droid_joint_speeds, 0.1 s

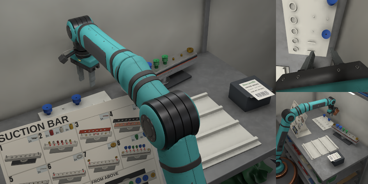R joints 11 20 72 1 84 70, 864 -151 114, 6 1 -100, 99 16 6, 50. Base. Camera -123 393 849, 63 -51 -59, -65 -76 -4

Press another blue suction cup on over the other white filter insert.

[-0.06, -0.01, 0.21, 0.03, -0.29, 0.07, 0.54, 0.000, 0.000, 0.00]
